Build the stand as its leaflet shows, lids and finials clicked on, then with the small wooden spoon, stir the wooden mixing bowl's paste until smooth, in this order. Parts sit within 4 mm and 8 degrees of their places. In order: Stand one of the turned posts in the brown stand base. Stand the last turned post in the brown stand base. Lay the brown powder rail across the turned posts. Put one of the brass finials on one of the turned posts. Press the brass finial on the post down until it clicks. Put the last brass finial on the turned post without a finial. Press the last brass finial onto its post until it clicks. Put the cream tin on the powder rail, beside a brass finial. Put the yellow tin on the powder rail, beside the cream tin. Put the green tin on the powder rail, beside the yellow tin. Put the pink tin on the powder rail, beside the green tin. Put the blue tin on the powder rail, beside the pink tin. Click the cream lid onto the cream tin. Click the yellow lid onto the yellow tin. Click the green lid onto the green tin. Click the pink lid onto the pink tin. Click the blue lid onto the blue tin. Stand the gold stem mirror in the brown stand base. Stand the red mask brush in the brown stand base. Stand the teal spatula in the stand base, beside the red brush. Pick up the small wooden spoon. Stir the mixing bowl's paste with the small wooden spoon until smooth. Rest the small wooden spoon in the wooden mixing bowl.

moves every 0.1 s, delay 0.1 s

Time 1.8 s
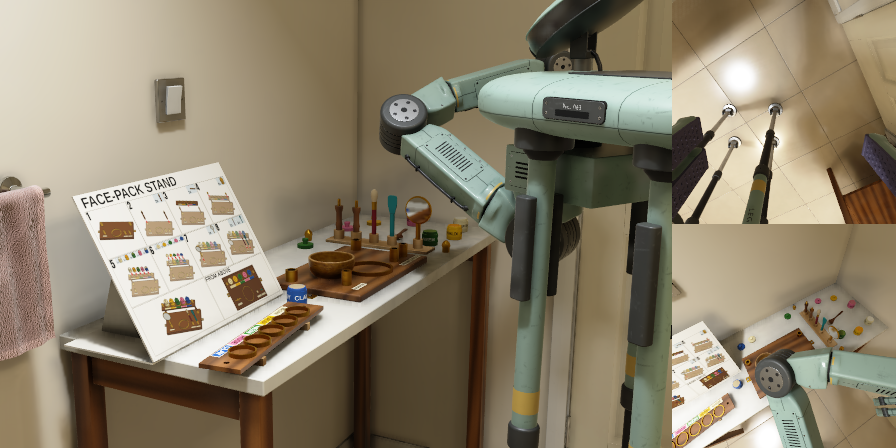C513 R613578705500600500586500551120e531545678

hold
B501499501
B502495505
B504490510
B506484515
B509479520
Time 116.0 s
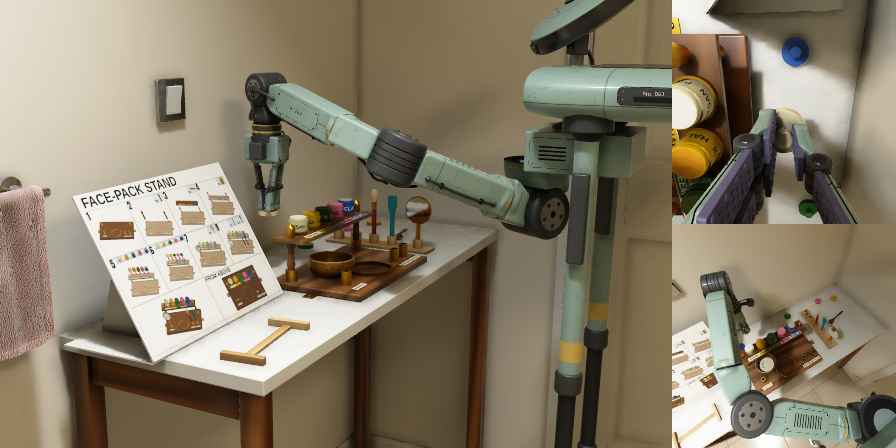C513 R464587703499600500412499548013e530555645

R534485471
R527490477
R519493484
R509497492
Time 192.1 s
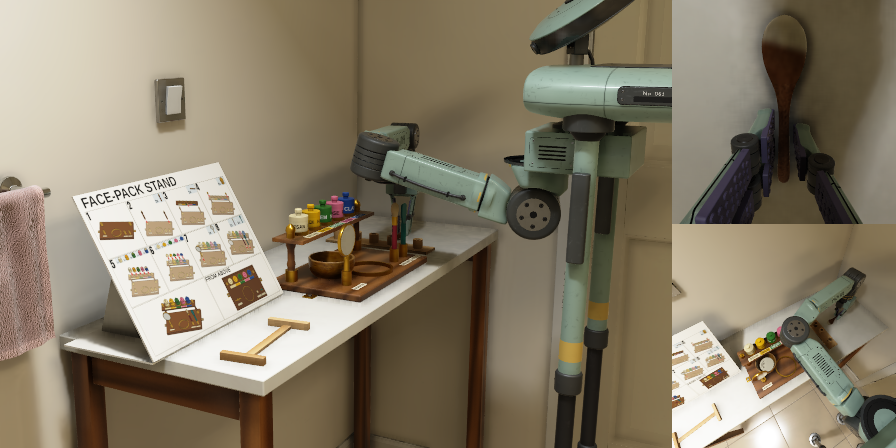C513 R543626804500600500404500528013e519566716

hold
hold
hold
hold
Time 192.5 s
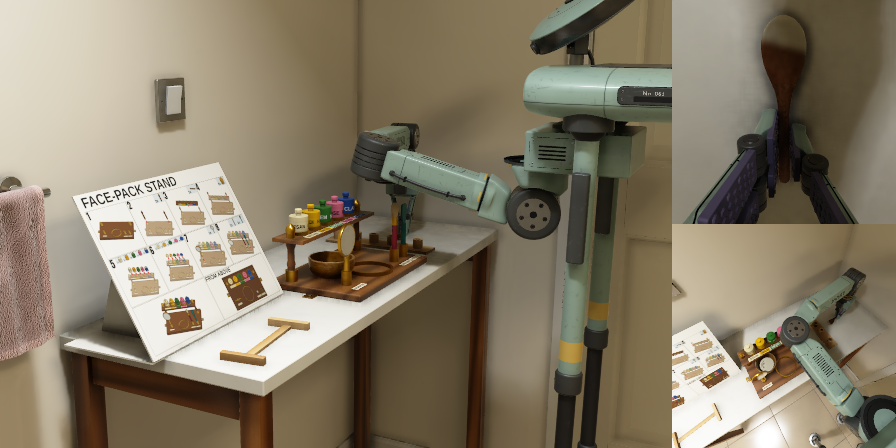C513 R543627804500600500404500528008e519566716

hold
R500496499
R500489498500501500500
R502478490500504500500
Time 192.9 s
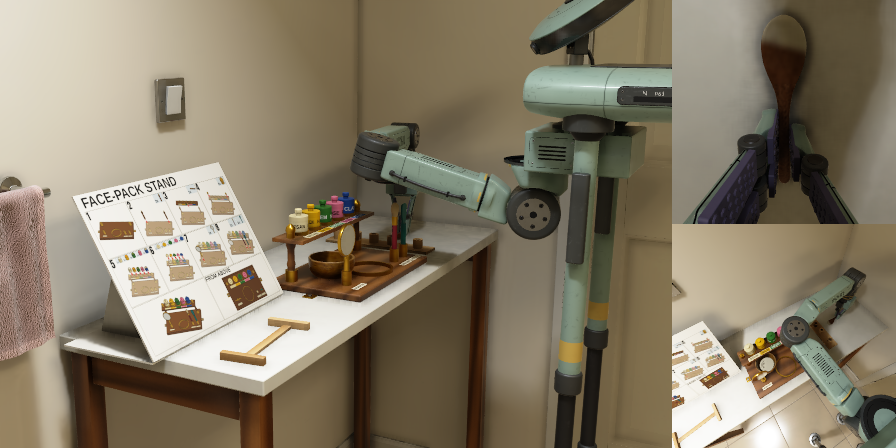C513 R543625803500600500404500529008e519565716

R504469477500508500500
R506463466500511500500
R506460461500512500500
R505461458499512500500
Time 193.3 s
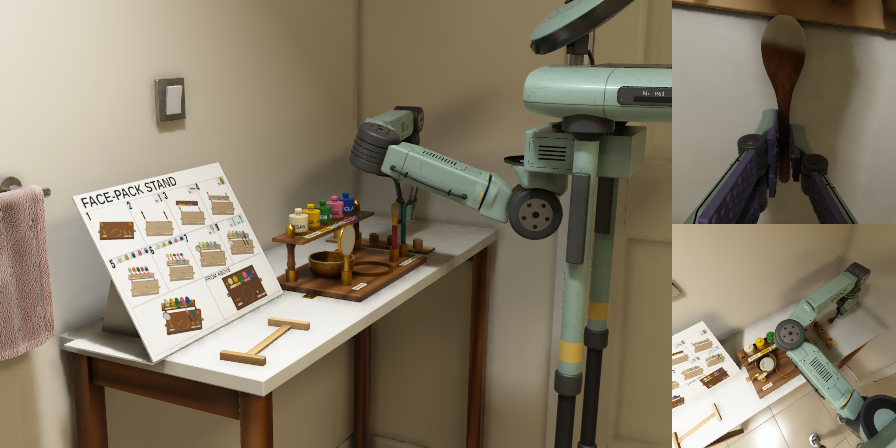C513 R545611792500600501409499542008e518559705

R502464456499511500500
R500470458499512498500
R498477463501513496500
R497482466502515494500
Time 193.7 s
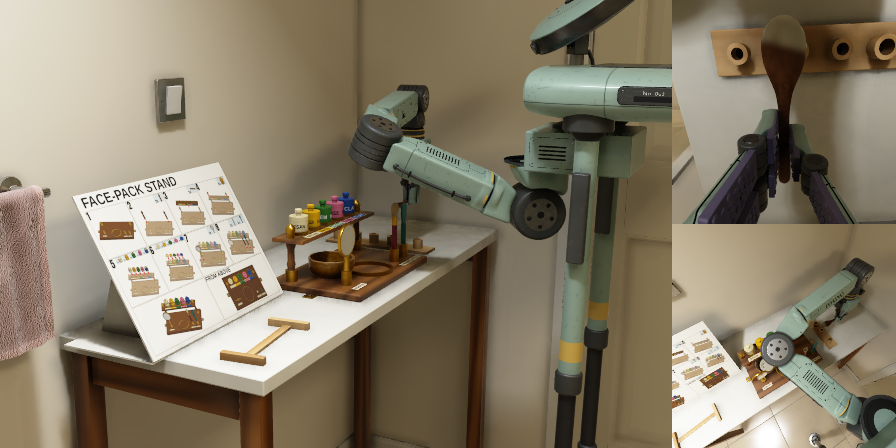C513 R545598775501600502417500556008e518556689

R495485467503516493500
R494487465503517492500e497516464
R491487461504518492500e502511458
R491487458504518492500e506507455
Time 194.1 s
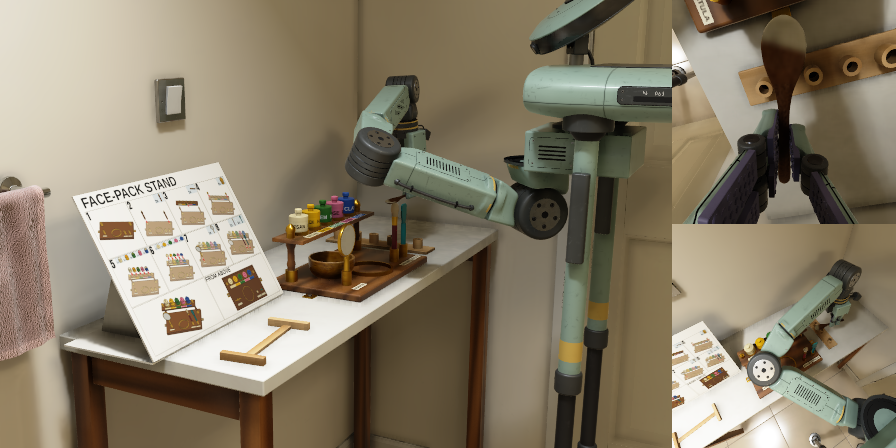C513 R542592761512599506433504574008e517562674

R490487458504518492500e511501454
R490488459503518492500e514497457
R490487458503518491500e514500460
R491487458504518491500e514502464
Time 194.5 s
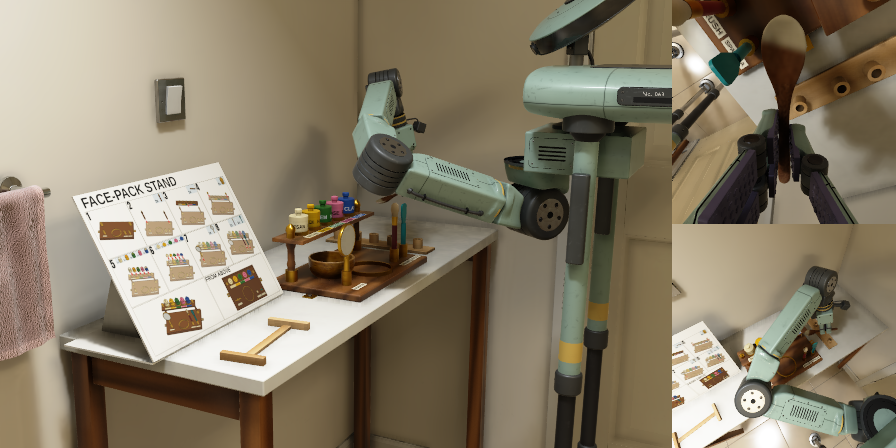C513 R538587743525597507454505589008e522562655

R490488459504517492500e517498466
R490488459504517492500e519494469
R490488460504518492500e519492472
R490491464504518492500e517492478
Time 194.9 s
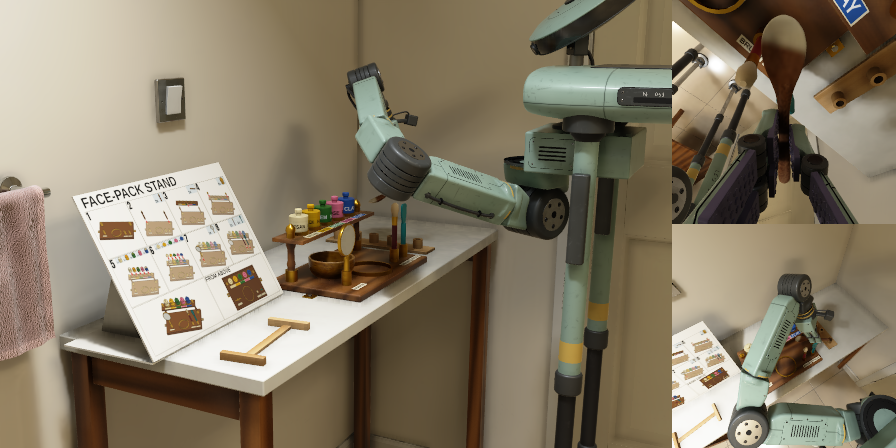C513 R535582727537593506478503598008e529561642

R490495467504518492500e511498485
R487502465503515494500e514497483
R481509459501508497500e523491476
R476517456e523498474
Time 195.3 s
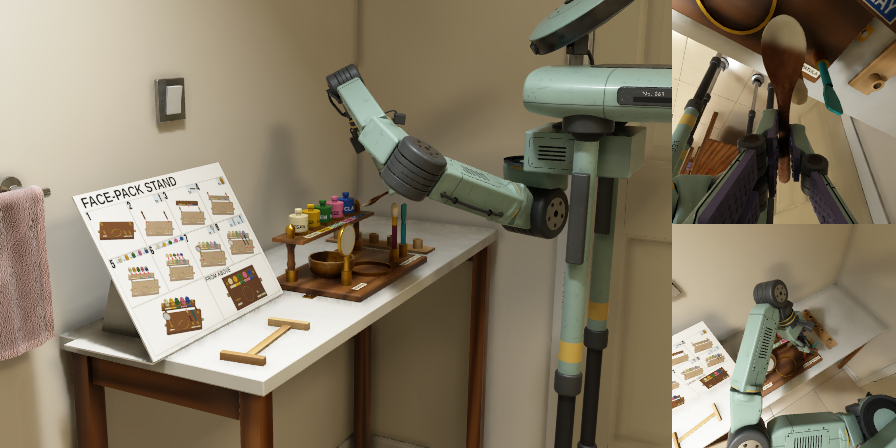C513 R529583712546589502497499600008e536559633

R473524458e517508477
R473531464e515506482
R476534468e516499485
R483531478e514492491
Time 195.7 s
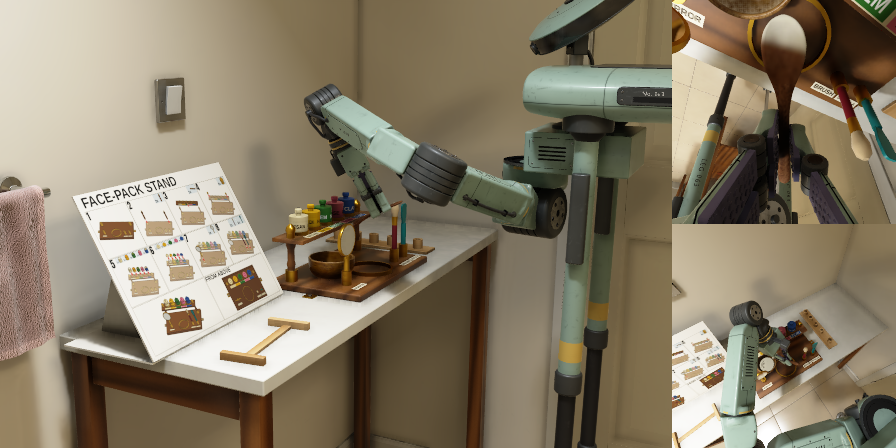C513 R518594696547589502497500600008e543561625

R491526490e509493495
R497519497e504498497
Re501501499
hold
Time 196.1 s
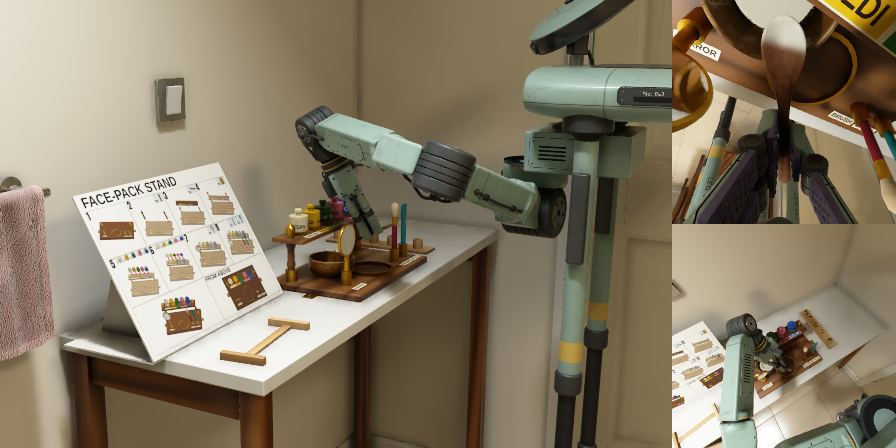C513 R516602693546589501497500600008e545560624

hold
hold
R494507500
R489513500
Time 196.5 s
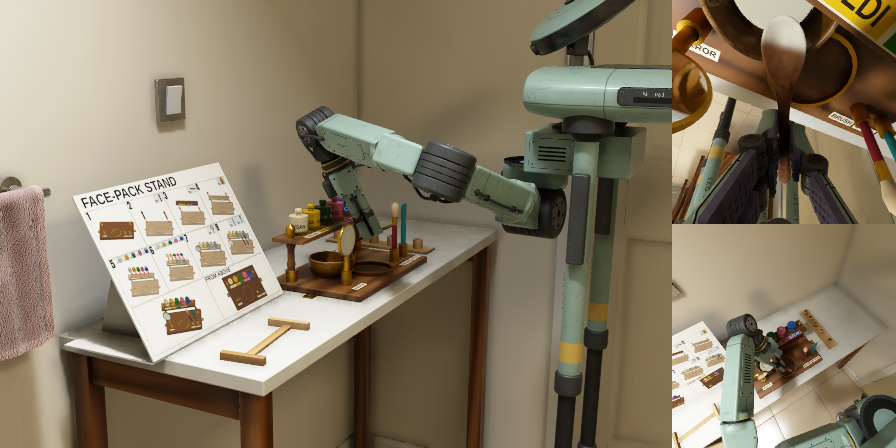C513 R515603693545589501497500600008e545560624

R486516500
R487514500
R489512500
R491510500500500500512
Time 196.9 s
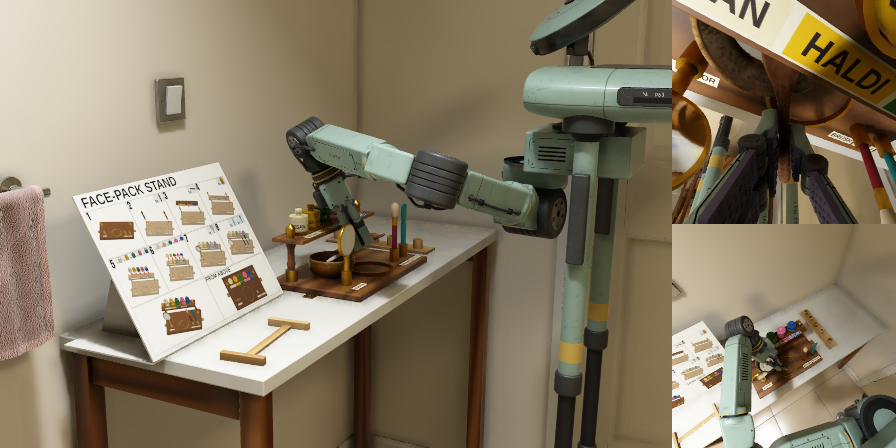C513 R510608693546589501497500600008e542564625

R494506500
hold
hold
hold
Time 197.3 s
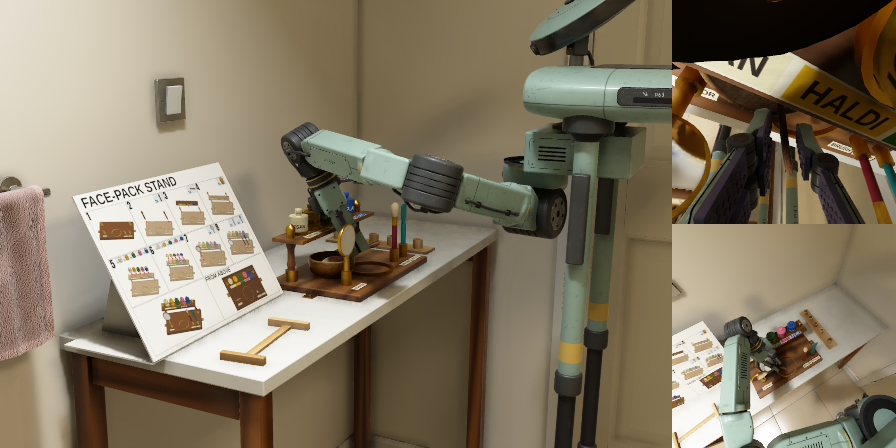C513 R509610693546589501497500600020e541565626

hold
hold
R501500500500500501504
R502500500499501503500
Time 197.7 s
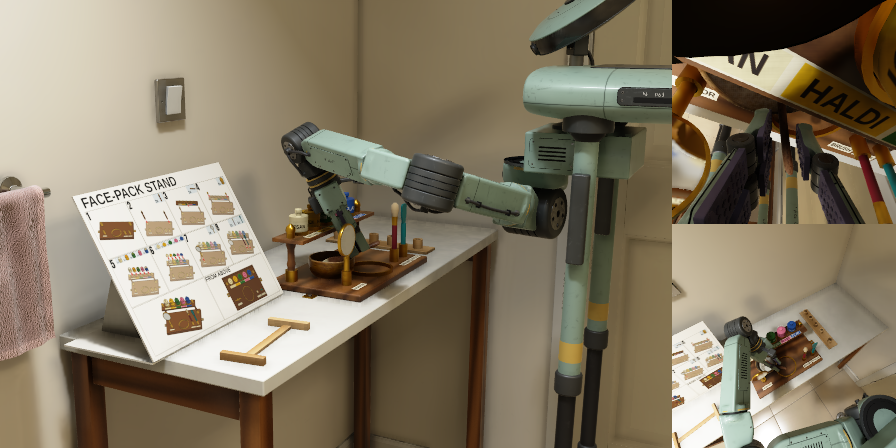C513 R509610693545589501497500600021e541565625

R503500500498502506500
R505500501497502510500e509489496
R506500501496503513500e512485495
R508500501495504515500e514483495
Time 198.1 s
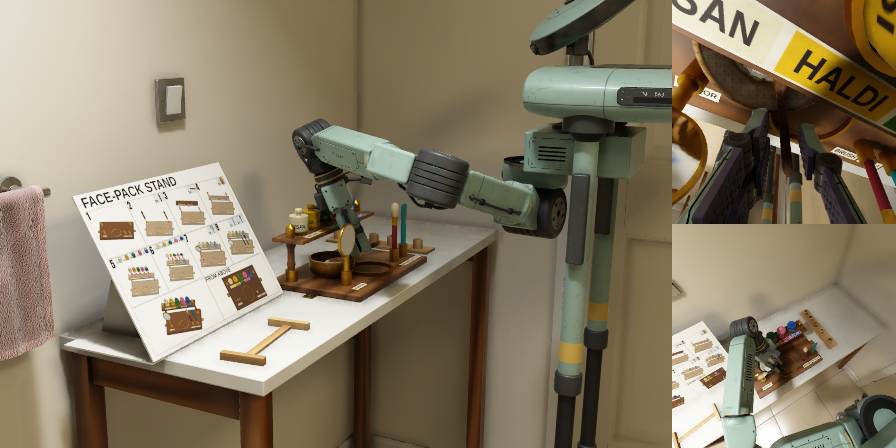C513 R511610693534594496500504600024e544561624

R508501501495504516500
R507501501494504517500
R506500500494504517500
R505501501494505517500
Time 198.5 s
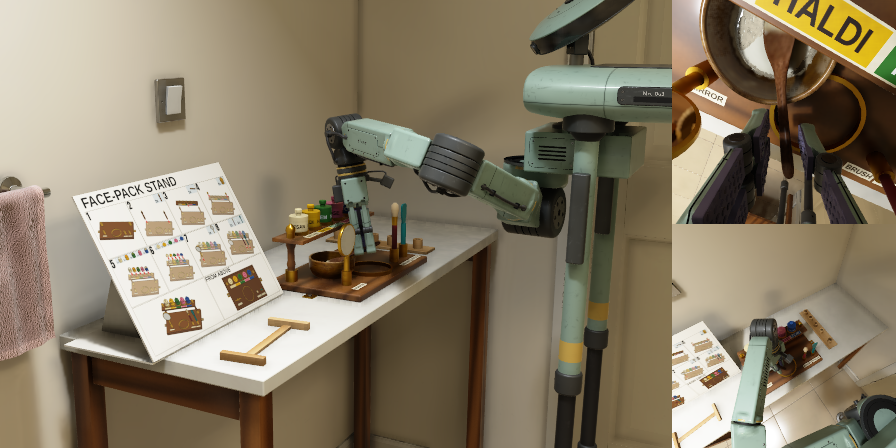C513 R514610694510599487504513599024e550555622

R505501501495505517500e508498495
R505502500495504517500e503506495
R504502500495504517500e503504496
R504502500495504515500e504497499
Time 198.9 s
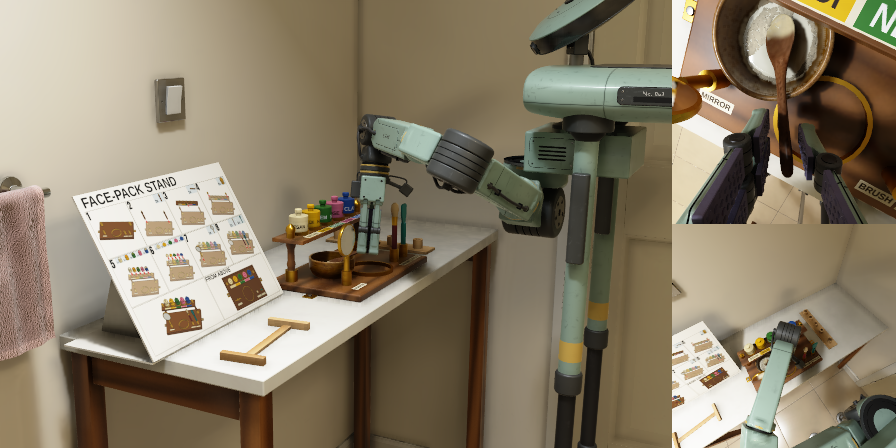C513 R515611694485597480506521597024e552555620

R504501501495504514500e501499500
R503501500496503511500e499501500
R501501500498502507500
R501501500499501503500
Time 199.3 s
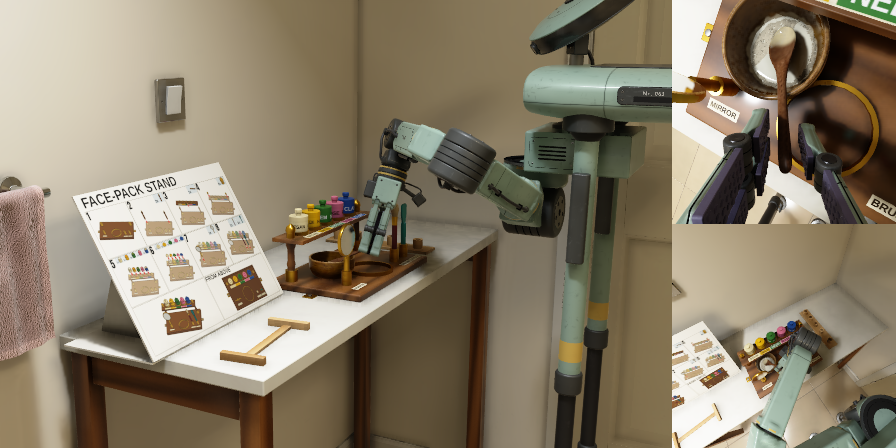C513 R517612694469592475507528596024e553554620

hold
R500500500
R500500500500500500476
hold
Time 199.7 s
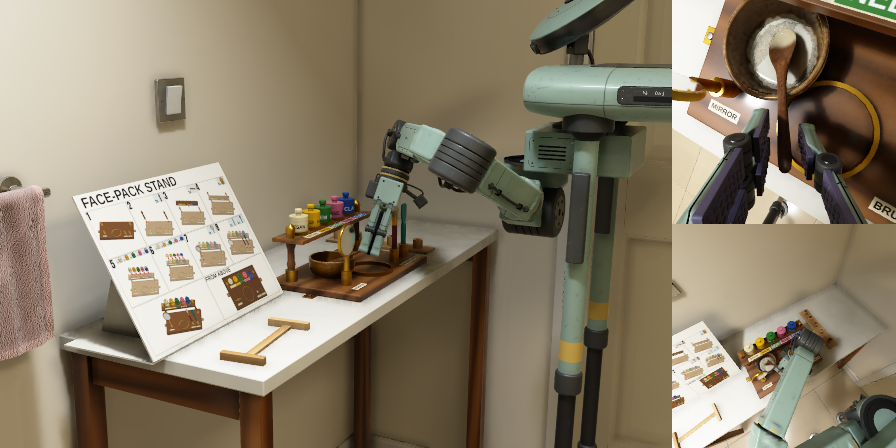C513 R517612694468591475507528596024e553554620

hold
hold
hold
hold
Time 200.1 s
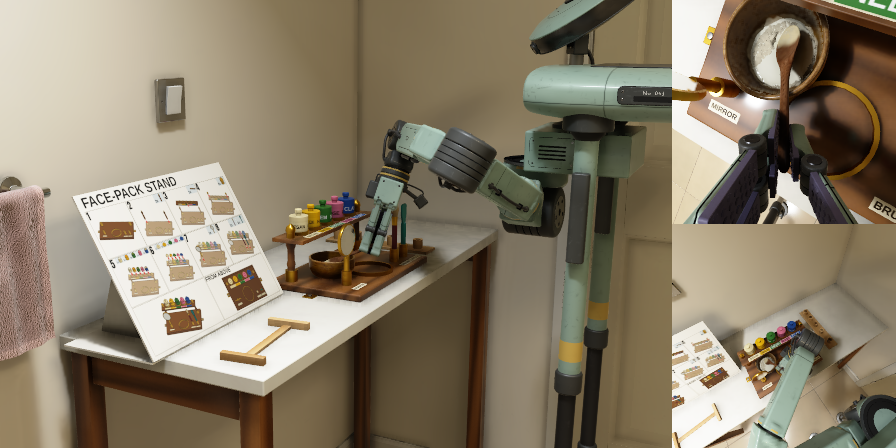C513 R517612694468591475507528596007e553554620

hold
hold
hold
R500500500500499498500
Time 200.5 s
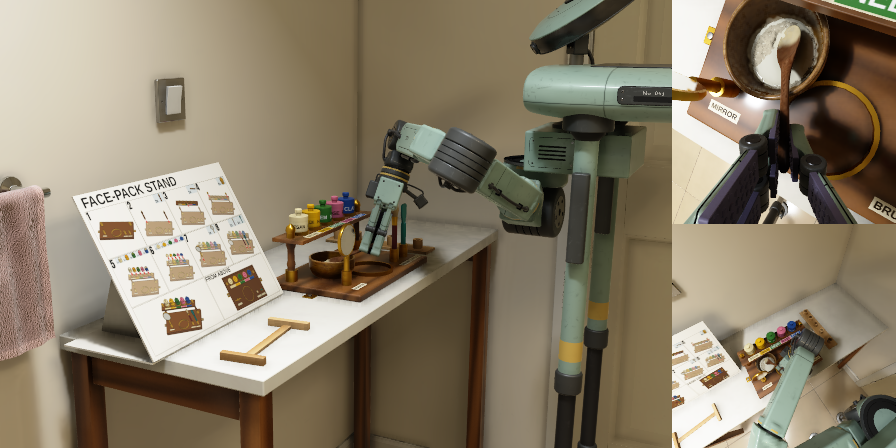C513 R517612694468591475507528596006e553554620

R500500500500498495500
R500500500499497492500
R500501500499497491500
R501501500499498491500
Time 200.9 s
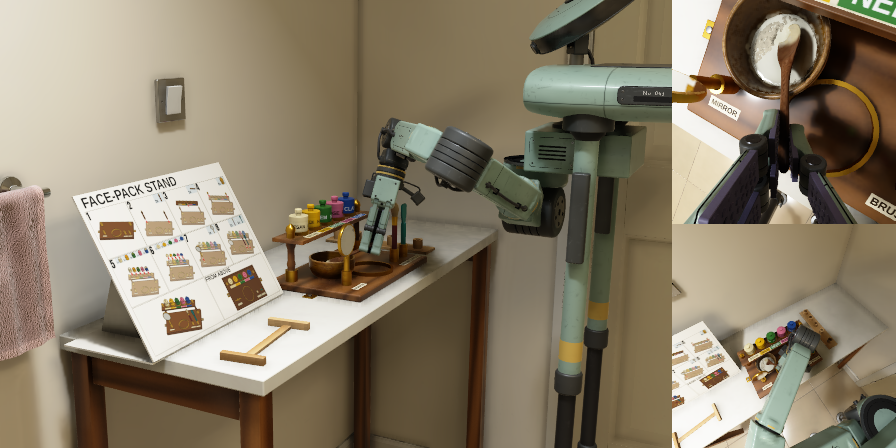C513 R517611694476593473506529596006e551554622

R500501500500499492500
hold
R500502500
R501503500500500498500
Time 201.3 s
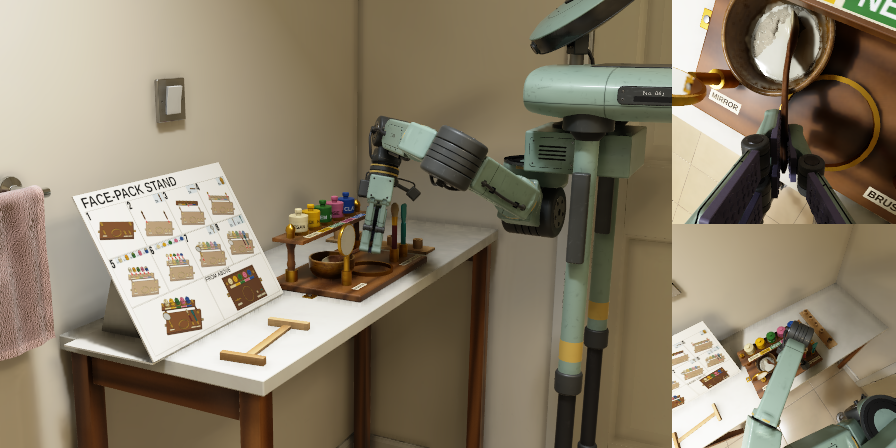C513 R517611694482594473506529596004e550554623

hold
R500502500
hold
hold
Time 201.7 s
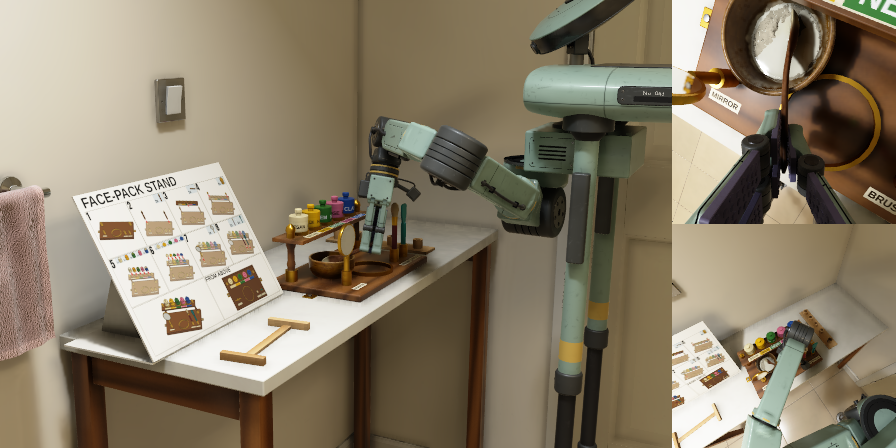C513 R517611694482594472506529596004e550554623

hold
hold
hold
hold
